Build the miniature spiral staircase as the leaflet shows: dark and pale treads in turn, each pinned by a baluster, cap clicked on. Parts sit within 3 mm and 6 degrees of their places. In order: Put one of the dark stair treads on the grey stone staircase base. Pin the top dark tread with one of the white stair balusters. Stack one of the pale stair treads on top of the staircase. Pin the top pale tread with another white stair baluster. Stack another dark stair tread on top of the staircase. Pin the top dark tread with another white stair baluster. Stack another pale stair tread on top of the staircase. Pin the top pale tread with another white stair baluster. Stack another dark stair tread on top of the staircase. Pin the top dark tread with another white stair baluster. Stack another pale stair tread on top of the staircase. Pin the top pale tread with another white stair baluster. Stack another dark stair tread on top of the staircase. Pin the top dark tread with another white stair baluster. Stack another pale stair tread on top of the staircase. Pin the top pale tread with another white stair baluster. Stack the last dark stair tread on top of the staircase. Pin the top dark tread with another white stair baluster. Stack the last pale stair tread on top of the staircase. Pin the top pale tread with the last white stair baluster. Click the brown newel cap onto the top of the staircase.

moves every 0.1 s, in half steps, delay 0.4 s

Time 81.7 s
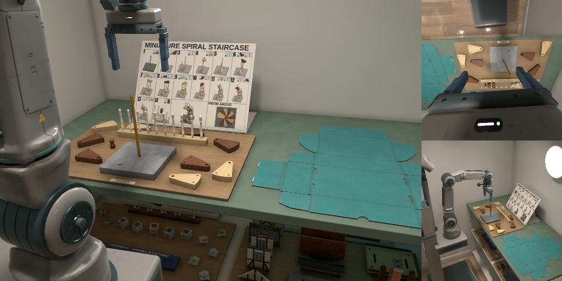C526 R458554451500600500403500524110e435490367

hold
R504506502
R508518503
R519538507496502501500
R529560509493506501500
R538580512487510504500
R542590513483514505500
R543594515478516506500
R545596514477516507500
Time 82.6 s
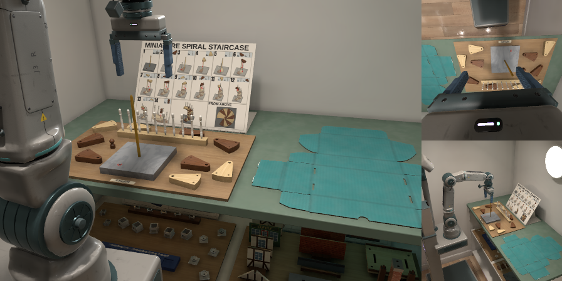C526 R460558452500600499403500524110e436490369

R543596512478516509500
R543596512480518507500
R545594514480518507500
R543594515480516510500
R540590515482514510500
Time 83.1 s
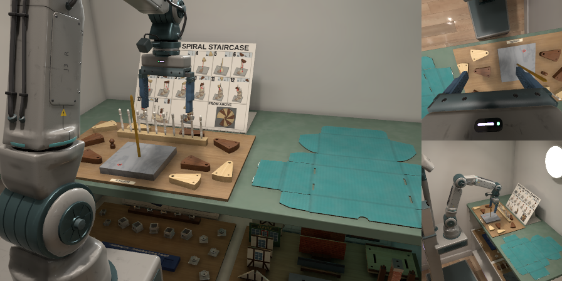C526 R471583455493598482407500537110e445495387

R539584513487510506500
R531564510493506504500
R519544507
R511522503
R504508502
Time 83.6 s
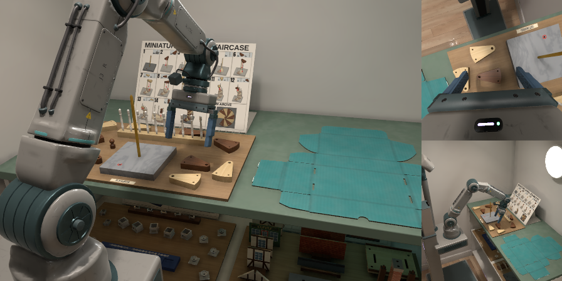C526 R483607459481592467413500550110e459507409

hold
hold
R500512500500500500487
R500526500500498500500
R500538500
R500538500
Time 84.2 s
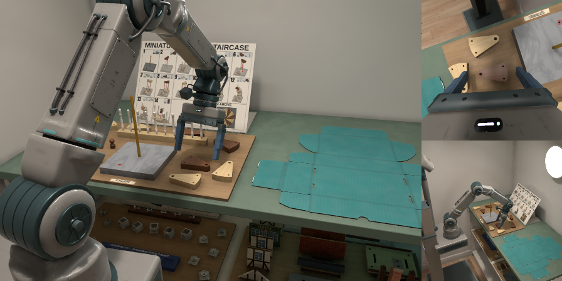C526 R486615460479591465414500552110e465514416

R500530500
R500518500
hold
R500502500500500500460
R500500500500500500460
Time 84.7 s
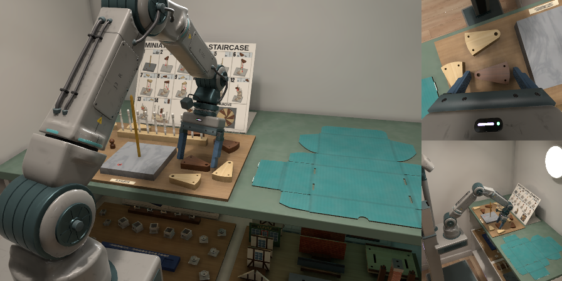C526 R487622460479591465414500551097e466517418

R500500500500500500460
R500498500501500499490
R500496500500500500490
R500488500500500500490
R500474500
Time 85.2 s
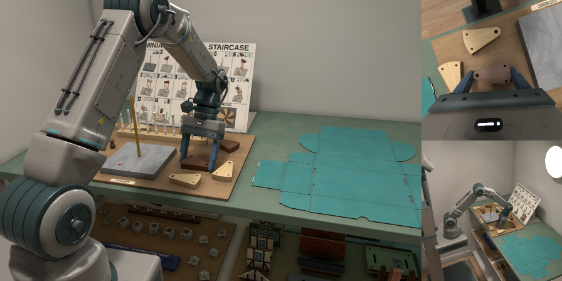C526 R486624460479591465414500551081e466518419

R493448498500490500500
R487428498500480500500
R482422498500462500500
R479424498500448500500
R473426497500440500500
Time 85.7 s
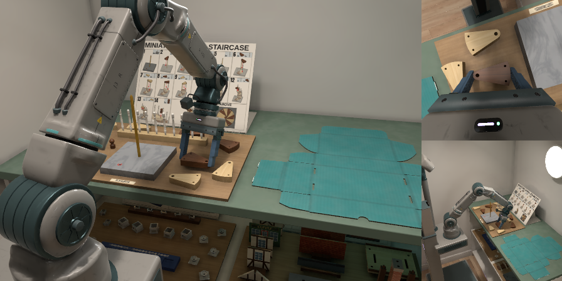C526 R486620460479591465414500550080e466517418

R469430498500440500500
R465434497497438500500
R463436498497438500500
R459438499500438500500
R456440499500440500500
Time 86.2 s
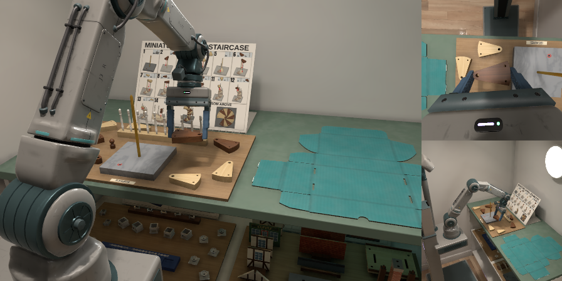C526 R481601460495592460401500512080e458508411

R452444500500440500500
R450448502500440500500
R445452501500438500500
R441456500499440501500
R435460500499450501500
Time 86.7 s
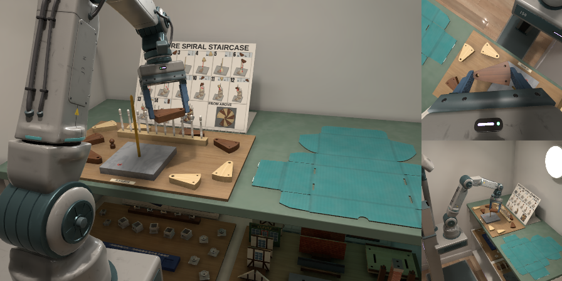C526 R472586459515591463407500463080e448501401

R434466498500462500500
R445478499500478500500
R462490499
R482496500
R494498500500500500500
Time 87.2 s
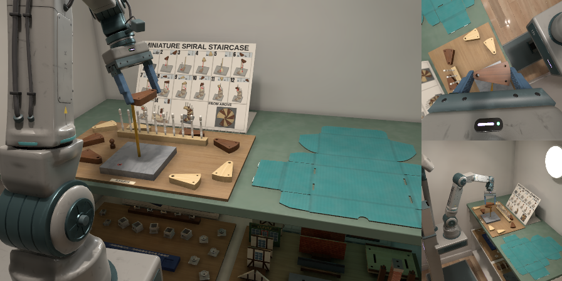C526 R455573460533591476441500419080e440495391

hold
hold
R491502508
R481502512
R472506517500498500500
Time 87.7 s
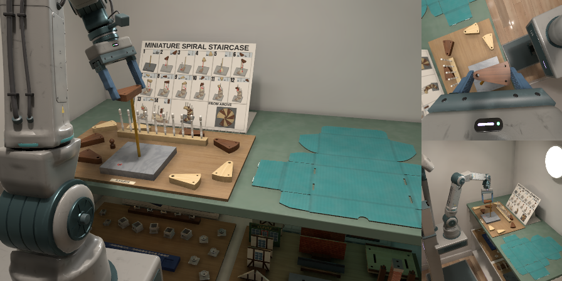C526 R448571460535591478447500415080e438494389

R474510516
R484514512
R494516505
R500516500
R501518499
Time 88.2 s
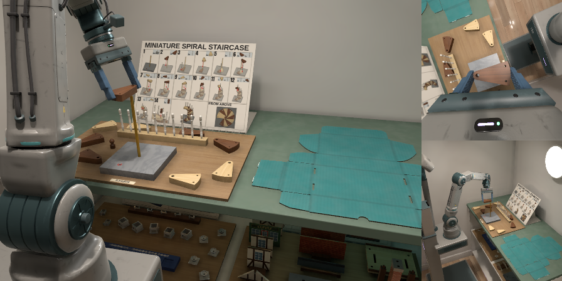C526 R444572462535591478447500415080e437495391

R500526500
R500538500
R500554500
R500570500
R500580500
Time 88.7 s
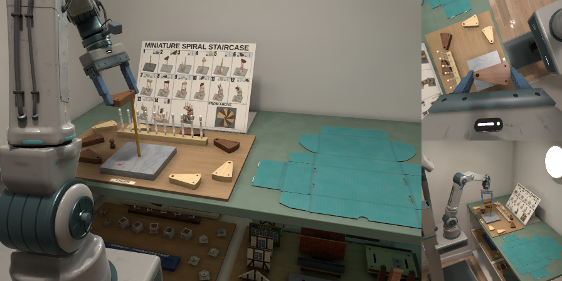C526 R443576463535591479447500415080e437496394

R500582500
R500582500
R500582500
R499582499e512522540
R500578497
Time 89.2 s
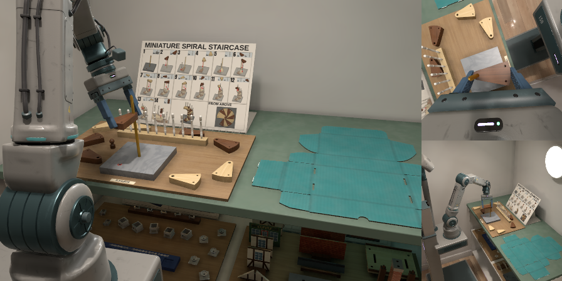C526 R443593463535591478447500415080e438498399

R500564500
R499548499
R500530500
R501516499
hold
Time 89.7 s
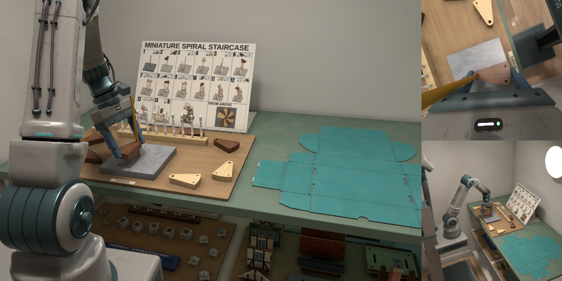C526 R443614463535591479448500415080e440504410

R499502499
hold
hold
R500502500500500500513
hold
hold
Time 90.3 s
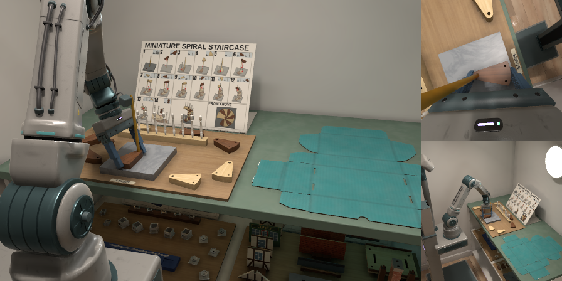C526 R443619463535591479447500415080e440507414

hold
R497494500
R494482503
R489468512
R487458525501500501500
R492452545501500504500
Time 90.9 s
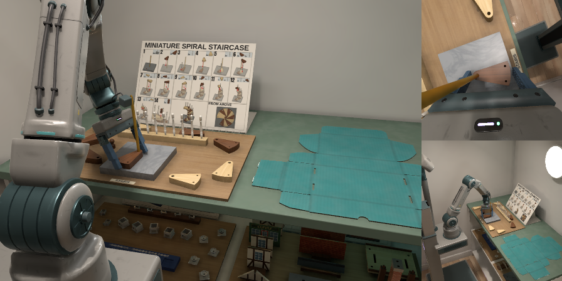C526 R443619463535591479447500415093e440507414

R504448567504502507500
R514448584507504510500
R525448590509504513500
R539452588509504516496
R552456585510504518500
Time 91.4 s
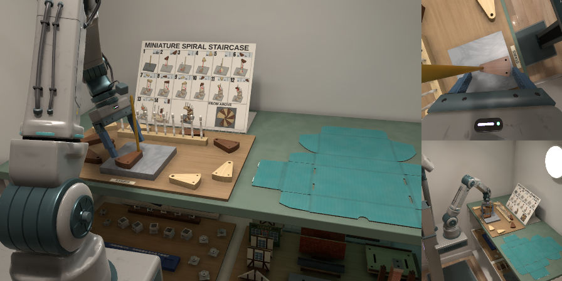C526 R441612467534592479447500415093e440506412

R568464576513506518480
R580470562513506518500
R593480546512504516479
R602490529512504516500
R604500511512504516486
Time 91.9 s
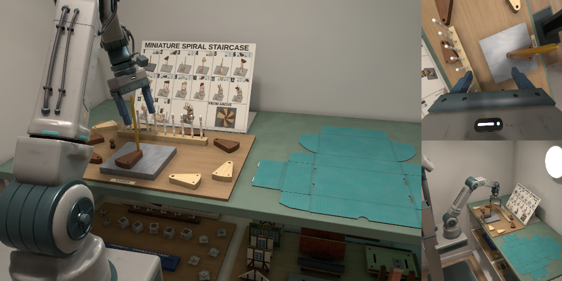C526 R447599488523596484445500417089e446511418

R604510493512504516500
R593522483509504510500
R578528478505502506500
R551532481503502503500
R526536490
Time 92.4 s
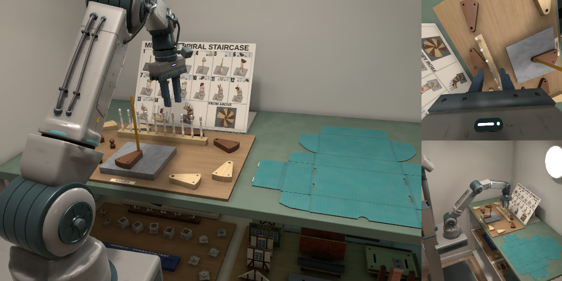C526 R473593501506600495441500419034e460515419

R507536496
R500532500
R500522500
hold
hold
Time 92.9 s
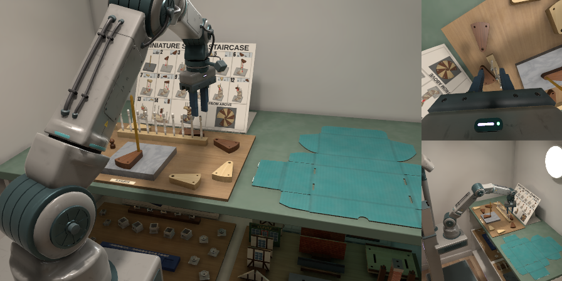C526 R490601496500600500439500421034e469516416

hold
R499500499500500500472
hold
hold
hold
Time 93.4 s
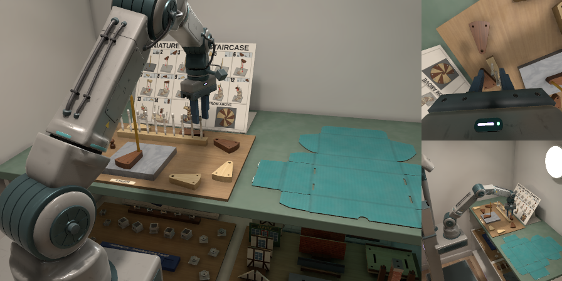C526 R490606496500600500439500421034e470518417

R500498500
R500490500500500500497
R500478500
R499470499
R496466490500498500506
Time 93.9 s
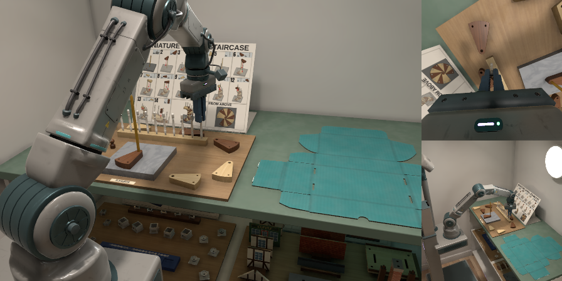C526 R490606496500600500439500421006e470517417

R486468467500490500500
R473472443500482500500
R460476426500466500500
R447480421500452503500
R440484422499446501500
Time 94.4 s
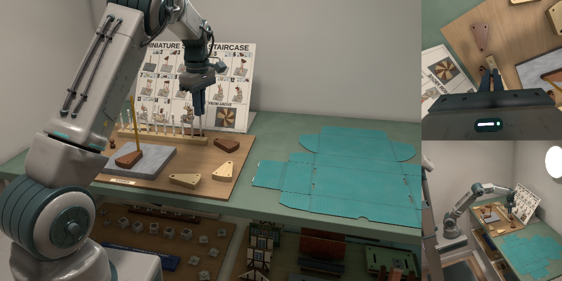C526 R489599495500600500440500420006e469515415

R434484427500444500500
R427484434500442500500
R421484439499442501500
R418486448499444501500
R413486455499446501500
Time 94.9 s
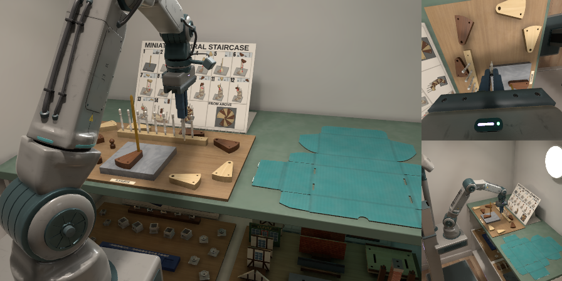C526 R476594476500600500473500404006e462503399

R411488462500450500500
R412494469500458500500
R429506481499472501500
R449516492499486501500
R475526496
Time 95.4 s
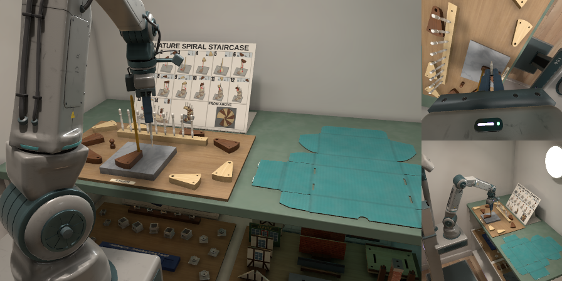C526 R457591463500600500519500402006e450495385

R492528500
R500518500
hold
hold
hold
